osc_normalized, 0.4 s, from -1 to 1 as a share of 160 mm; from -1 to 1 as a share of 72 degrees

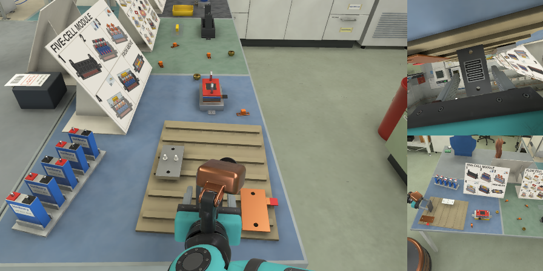R 352 -415 74, -19 -92 -34, 98 -20 0, 72. Base. Camera 424 -61 541, -12 -75 -65, -99 14 2

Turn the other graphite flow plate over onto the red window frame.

[0.000, -0.003, 0.003, 0.035, -0.009, 0.000, -0.32, 0.000, 0.000, 0.000]
